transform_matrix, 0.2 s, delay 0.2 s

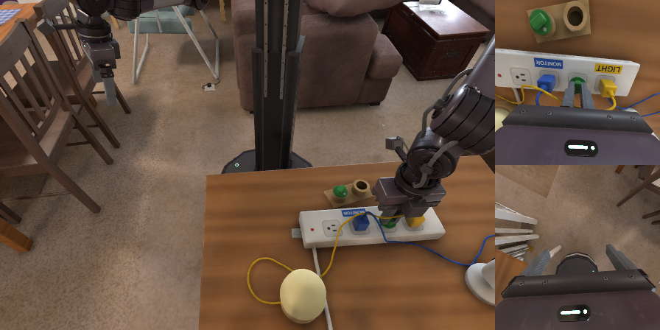R 327 -351 985, 19 -17 -97, -64 -77 0, 110. L 429 363 827, 0 0 -100, -33 95 0, 11. Base. Camera 798 171 1382, -61 -21 -77, -27 96 -5
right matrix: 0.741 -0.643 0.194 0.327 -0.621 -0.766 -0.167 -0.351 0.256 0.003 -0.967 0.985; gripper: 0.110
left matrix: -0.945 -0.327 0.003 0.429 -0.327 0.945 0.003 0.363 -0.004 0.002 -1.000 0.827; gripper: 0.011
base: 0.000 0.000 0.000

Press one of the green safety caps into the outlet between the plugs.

left matrix: -0.945 -0.327 0.004 0.429 -0.327 0.945 0.005 0.363 -0.005 0.003 -1.000 0.817; gripper: 0.000
